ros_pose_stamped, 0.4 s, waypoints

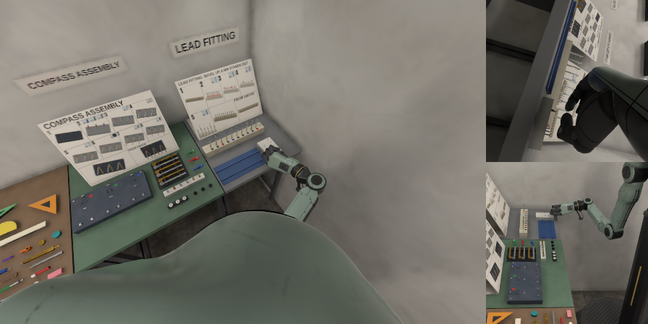R 641 4 852, 91 29 -31, -24 95 19, 0, tips 22 43 129, 24 70 130, 8 52 90, -13 49 80. Base. Head 14 56. Camera 99 18 1531, 54 14 -83, 25 -97 0
pose: {position: {x: 0.6411, y: 0.0045, z: 0.8517}, orientation: {x: -0.041, y: 0.808, z: 0.149, w: 0.569}}
gripper: {position: 0.0000}
thumb: {thumb_x: 0.0225, thumb_y: 0.0432, thumb_z: 0.1288}
index: {index_x: 0.0244, index_y: 0.0697, index_z: 0.1304}
middle: {middle_x: 0.0080, middle_y: 0.0524, middle_z: 0.0897}
ring: {ring_x: -0.0133, ring_y: 0.0487, ring_z: 0.0801}
base: {forward: 0.0000, left: 0.0000, turn_left: 0.000}
head: {pan: 0.250, tilt: 0.980}

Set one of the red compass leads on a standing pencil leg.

pose: {position: {x: 0.6408, y: 0.0039, z: 0.8378}, orientation: {x: -0.042, y: 0.787, z: 0.149, w: 0.597}}
thumb: {thumb_x: 0.0226, thumb_y: 0.0425, thumb_z: 0.1284}
index: {index_x: 0.0243, index_y: 0.0701, index_z: 0.1302}
middle: {middle_x: 0.0082, middle_y: 0.0522, middle_z: 0.0890}
ring: {ring_x: -0.0133, ring_y: 0.0487, ring_z: 0.0802}
base: {forward: 0.0003, left: 0.0000, turn_left: 0.000}
